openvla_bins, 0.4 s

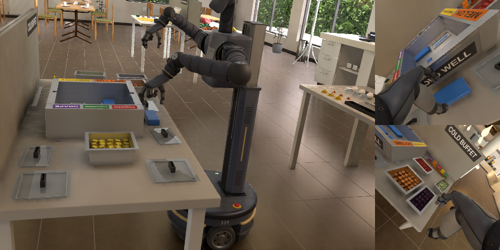R -212 -473 2280, -9 93 34, -88 9 -47, 66, tips 15 6 124, 24 87 125, 6 88 125, -10 40 66, -22 39 60. L -158 -105 1713, -9 94 34, 96 -1 27, 67, tips 15 -6 124, 23 -88 125, 6 -88 125, -10 -40 66, -22 -39 60. Base. Camera 576, 9 -94 -34

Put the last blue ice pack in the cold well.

128 128 128 128 128 128 175 128 128 128 128 128 128 128 128 128 128 128 128 128 128 128 124 172 144 128 128 128 179 128 128 128 128 128 128 128 128 128 128 128 128 128 128 128 128 128 128
